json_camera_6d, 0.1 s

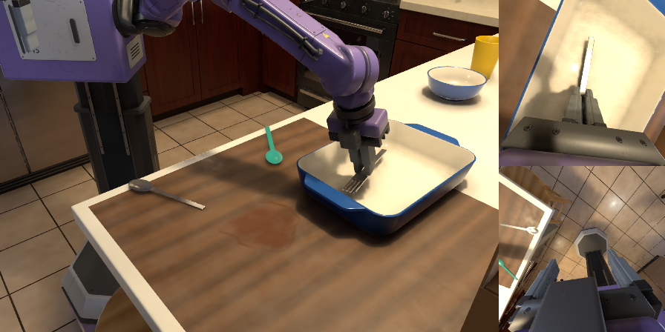R -428 -215 716, 1 84 55, -99 -5 9, 94. L 221 -1 792, 30 73 61, 80 17 -58, 10. Camera 1398, -1 -84 -55
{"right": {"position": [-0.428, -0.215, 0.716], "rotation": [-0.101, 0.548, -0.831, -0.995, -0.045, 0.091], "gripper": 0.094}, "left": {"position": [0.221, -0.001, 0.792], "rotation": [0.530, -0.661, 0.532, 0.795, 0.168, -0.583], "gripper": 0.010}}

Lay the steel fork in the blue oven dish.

{"right": {"position": [-0.428, -0.215, 0.716], "rotation": [-0.101, 0.548, -0.831, -0.995, -0.045, 0.091], "gripper": 0.094}, "left": {"position": [0.221, 0.011, 0.799], "rotation": [0.525, -0.664, 0.532, 0.797, 0.166, -0.580], "gripper": 0.006}}
